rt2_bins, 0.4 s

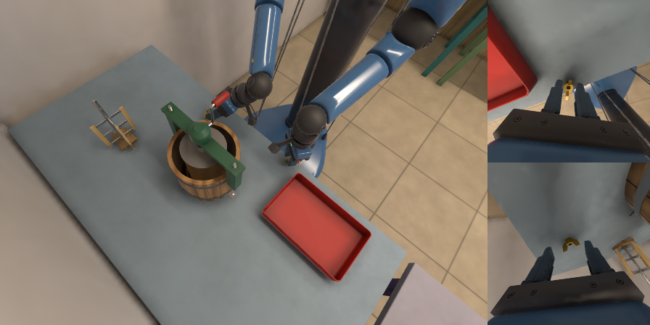R 417 -141 46, 31 -56 -77, 95 26 19, 60. L 363 169 28, 0 0 -100, -57 -82 0, 26. Base. Camera 748 263 739, -33 -25 -91, -68 73 5

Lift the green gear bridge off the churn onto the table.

0 132 120 131 167 120 86 134 128 128 128 128 128 128 184 128 128 128
